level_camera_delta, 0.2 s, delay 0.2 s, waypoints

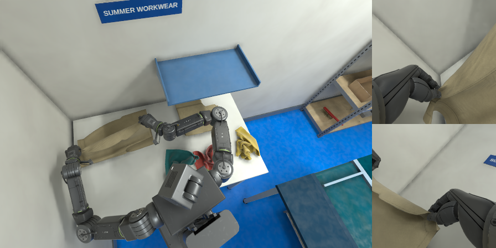R -200 977 517, -54 77 35, -64 -64 42, 0, tips 14 35 105, 18 47 107, 5 47 106, -11 39 102, -23 39 92. L -544 1069 372, -16 94 31, 42 35 -84, 0, tips 13 -33 105, 18 -45 106, 4 -44 106, -11 -39 103, -24 -40 92. Base. Camera 1214, 5 88 47, 100 -6 0

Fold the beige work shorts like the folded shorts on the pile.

R508486472503490504500t507545466i497471484m500484491r500501501l500500500 L508484474507499503500t507454467i497527485m500515491r500501499l500500500 B500500500
